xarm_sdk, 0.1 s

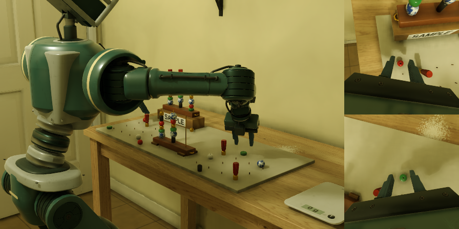R 567 -215 62, 43 25 -87, 51 -86 1, 42. L 550 354 63, 46 -17 -87, -35 -94 -1, 36. Base. Camera -619 -1265 590, 61 75 -26, 77 -63 -1
right.set_servo_cartesian([566.5, -214.5, 62.1, 179.5, -29.8, 30.9])
right.set_gripper_position(328)
left.set_servo_cartesian([549.7, 354.2, 63.2, -179.5, -29.6, -20.9])
left.set_gripper_position(276)
base.move(0.0, 0.0, 0.0)

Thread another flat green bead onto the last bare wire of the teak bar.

right.set_servo_cartesian([566.5, -214.5, 53.1, 179.5, -29.8, 30.9])
left.set_servo_cartesian([549.5, 354.3, 63.4, -179.5, -29.6, -20.9])
base.move(0.0, 0.2, 0.0)
